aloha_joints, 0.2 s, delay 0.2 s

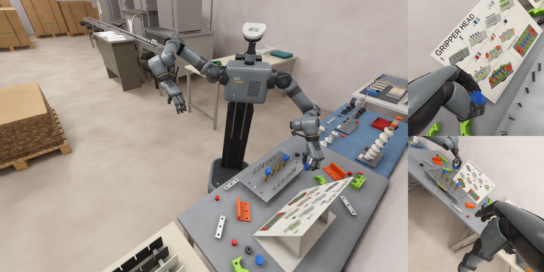R joints 39 126 -31 111 151 -63 -50, 452 -380 406, 1 0 -100, 58 82 1, 96, tips 17 -13 122, 29 106 123, 6 107 125, -18 107 121. L joints 7 52 -14 120 25 -84 56, 544 342 174, -1 -2 -100, -92 -39 2, 22, tips 17 -27 123, 25 -66 125, 6 -65 124, -14 -42 57. Torso joints 730. Base. Camera 1324 -111 898, -79 -10 -61, -15 99 2
[0.123, 0.907, -0.243, 2.101, 0.436, -1.459, 0.982, 0.23, 0.017, -0.027, 0.123, 0.025, -0.066, 0.125, 0.006, -0.065, 0.124, -0.014, -0.042, 0.057, 0.685, 2.193, -0.547, 1.944, 2.636, -1.107, -0.871, 1.00, 0.017, -0.013, 0.122, 0.029, 0.106, 0.123, 0.006, 0.107, 0.125, -0.018, 0.107, 0.121, 0.730, 0.000, 0.000, 0.000]

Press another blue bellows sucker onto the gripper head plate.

[0.274, 0.800, -0.459, 2.161, 0.333, -1.602, 1.100, 0.08, 0.019, -0.050, 0.116, 0.024, -0.053, 0.121, 0.006, -0.054, 0.120, -0.013, -0.042, 0.056, 0.685, 2.193, -0.549, 1.945, 2.637, -1.105, -0.873, 1.00, 0.017, -0.013, 0.122, 0.029, 0.106, 0.124, 0.006, 0.107, 0.125, -0.018, 0.107, 0.121, 0.731, 0.000, 0.000, 0.000]
